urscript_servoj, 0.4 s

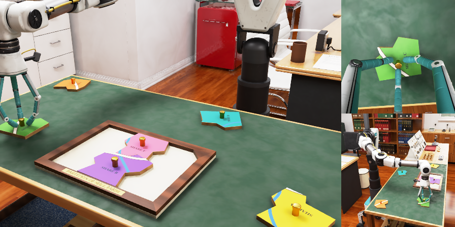R joints 71 42 -71 55 75 -86 -42, 690 -461 25, 0 0 -100, 58 81 0, 26, tips 0 -19 199, 17 10 200, -17 10 199. Torso joints 416. Base. Camera 1287 372 471, -79 -45 -41, -50 87 0
servoj([1.2427, 0.7249, -1.2469, 0.9678, 1.3036, -1.4966, -0.7371])
rq_move(217)
set_thumb([0.000, -0.019, 0.199])
set_index([0.017, 0.010, 0.200])
set_middle([-0.017, 0.010, 0.199])
set_torso([0.416])
set_base([0.000, 0.000, 0.0000])

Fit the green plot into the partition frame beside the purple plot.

servoj([1.2390, 0.7259, -1.2468, 0.9721, 1.3027, -1.4942, -0.7337])
rq_move(238)
set_thumb([0.000, -0.012, 0.199])
set_index([0.009, 0.005, 0.200])
set_middle([-0.010, 0.006, 0.199])
